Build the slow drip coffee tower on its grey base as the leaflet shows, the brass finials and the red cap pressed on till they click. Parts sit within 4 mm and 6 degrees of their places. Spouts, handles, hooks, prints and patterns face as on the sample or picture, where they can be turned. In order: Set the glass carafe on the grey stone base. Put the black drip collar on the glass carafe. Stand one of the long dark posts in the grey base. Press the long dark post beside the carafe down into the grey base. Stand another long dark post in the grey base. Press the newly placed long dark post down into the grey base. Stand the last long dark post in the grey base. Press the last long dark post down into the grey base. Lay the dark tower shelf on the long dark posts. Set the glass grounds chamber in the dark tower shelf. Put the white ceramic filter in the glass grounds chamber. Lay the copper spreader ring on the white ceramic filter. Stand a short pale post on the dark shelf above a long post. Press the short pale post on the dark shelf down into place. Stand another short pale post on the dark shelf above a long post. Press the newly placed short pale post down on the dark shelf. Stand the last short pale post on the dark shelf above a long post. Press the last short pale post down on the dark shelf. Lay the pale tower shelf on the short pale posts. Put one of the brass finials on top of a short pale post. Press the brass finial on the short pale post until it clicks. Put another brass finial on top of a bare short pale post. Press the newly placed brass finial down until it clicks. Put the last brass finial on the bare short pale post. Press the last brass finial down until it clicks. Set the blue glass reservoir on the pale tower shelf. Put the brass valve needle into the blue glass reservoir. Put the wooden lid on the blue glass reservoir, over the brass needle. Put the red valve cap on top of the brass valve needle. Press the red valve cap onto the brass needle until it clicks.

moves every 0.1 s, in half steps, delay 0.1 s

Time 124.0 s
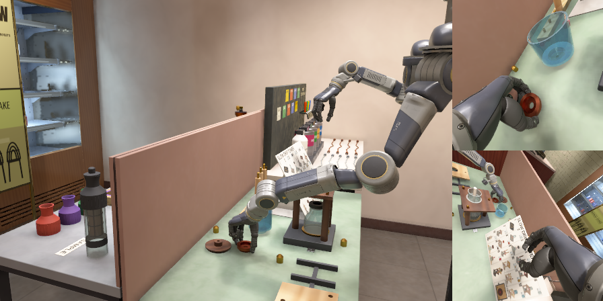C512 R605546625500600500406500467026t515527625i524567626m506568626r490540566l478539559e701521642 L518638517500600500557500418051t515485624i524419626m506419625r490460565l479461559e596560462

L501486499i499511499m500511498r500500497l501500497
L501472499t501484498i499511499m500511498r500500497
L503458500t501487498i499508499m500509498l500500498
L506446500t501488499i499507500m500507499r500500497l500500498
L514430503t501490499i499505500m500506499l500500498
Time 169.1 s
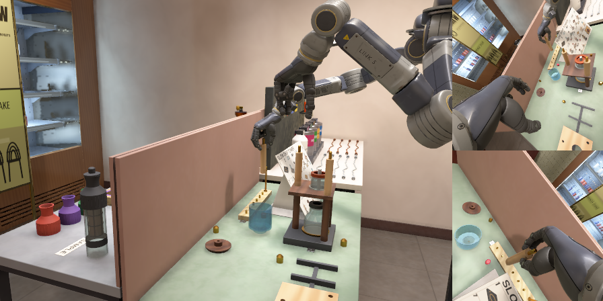C512 R539569589500600500400500492016t515532624i524563625m506563625r489543556l478542551e634506630 L544524470500600500548500412071t516497624i524410626m507410625r490460566l479461559e608522425

R556468422500498500500e500500500
R571472432500496500500e511504506
R582476444e521508510
R587478452499498499500e524510510
R590478455t500517494i498490497r500501500e522510509
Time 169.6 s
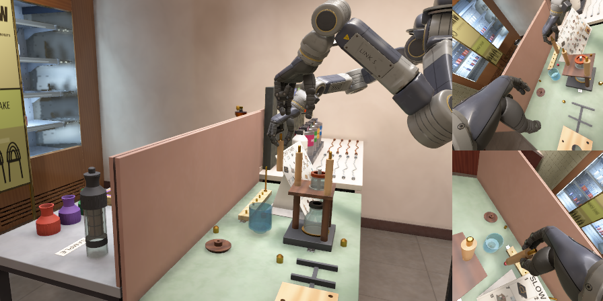C512 R559561569499600500401499489016t515532624i524563625m506563625r489543556l478542551e638508631 L544524470500600500548500412071t516497624i524410626m507410625r490460566l479461559e608522425

R592478457499498499500e520510506
R592478457499496499500e515510505
R589480457e508510500
R582482461501498499500e502510496
R571486468501498499500e499510490
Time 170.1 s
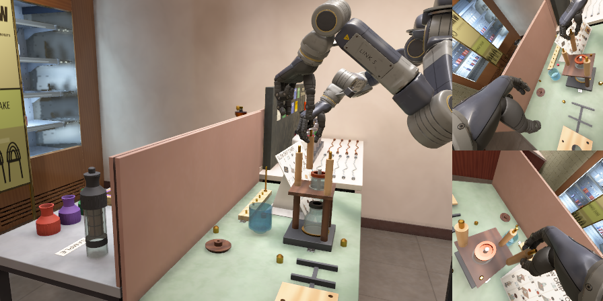C512 R583555557499600500401499487016t514532624i523562625m506563625r490543556l478542551e642511632 L544524470500600500548500412071t516497624i524410626m507410625r490460566l479461559e608522425

R554500473e500512492
R540516481
R521520491
R507518499
R504510502
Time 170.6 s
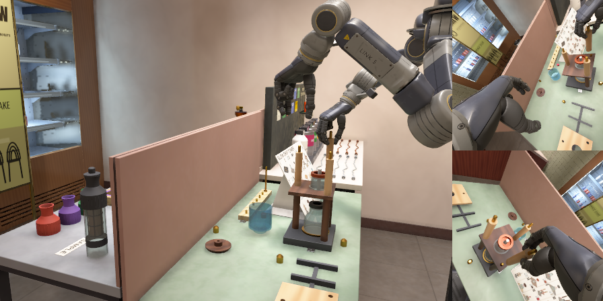C512 R592558552500600500401500487016t514532624i523562625m506563625r490543556l478542551e643515631 L544524470500600500548500412071t516497624i524410626m507410625r490460566l479461559e608522425

hold
R503500500500498500500
hold
hold
hold
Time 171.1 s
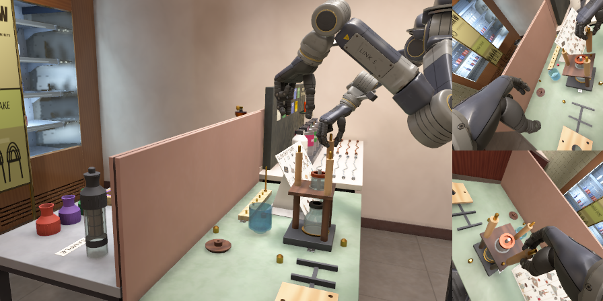C512 R592559552500600500401500486016t514532624i523562625m506563625r490543556l478542551e643515631 L544524470500600500548500412071t516497624i524410626m507410625r490460566l479461559e608522425

hold
R509506497500500503500
R514516495498500504500
R514520495
R513520496499500501500
R507514499
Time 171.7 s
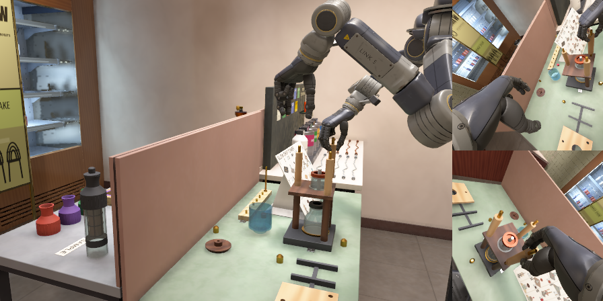C512 R594563551498600499401498486016t514532624i523562625m506563625r490543556l478542551e646517630 L544524470500600500548500412071t516497624i524410626m507410625r490460566l479461559e608522425

R503510500
R503508500
R503508500
R503508503
R503508503
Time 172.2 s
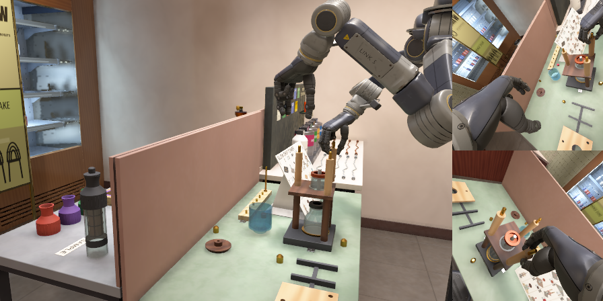C512 R594566551498600499401498486016t514532624i523562625m506563625r490543556l478542551e647518630 L544524470500600500548500412071t516497624i524410626m507410625r490460566l479461559e608522425

R503506500
R503504500
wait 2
Rt501509498i499495499m500495499
Rt500499500i500499500m500499500
Rt500498500i500501500m500501500
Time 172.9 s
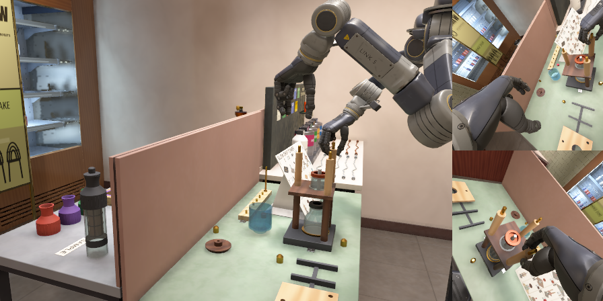C512 R594566551498600499401498486017t514531624i523563625m506563625r490543556l478542551e647519630 L544524470500600500548500412071t516497624i524410626m507410625r490460566l479461559e608522425

Rt500498500i500503500m500503500
Rt500497500i500505500m500505500
Rt500492500i500509500m500509500r500499502l500499501
Rt501485500i500514500m500514500r500500504l501498505
Rr500499504l500499503
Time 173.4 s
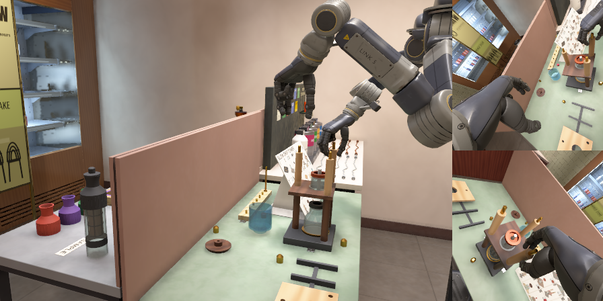C512 R594567551498600499401498486036t514522624i523573625m506573625r490542558l478541552e647519630 L544524470500600500548500412071t516497624i524410626m507410625r490460566l479461559e608522425

Ri501507500r501497504l501498506
Rr500497504
Rr500500503
Rm501500500r500501503l500500502
R503484500r500500502e491492503
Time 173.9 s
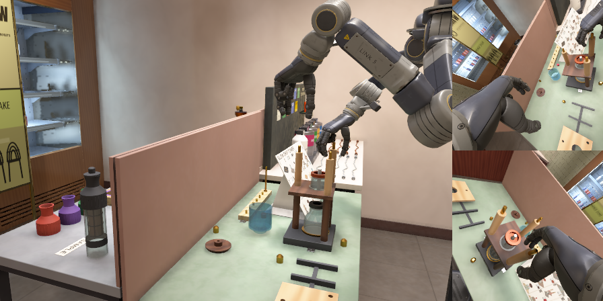C512 R594567551498600499401498486051t515514624i524579625m506580625r490541563l478539558e647519630 L544524470500600500548500412071t516497624i524410626m507410625r490460566l479461559e608522425

R503460500r500500502e484486504
R497442500e479482501
R489432500r500500501e470478498
R476444498e465478492
R460474496503500497500e463486488
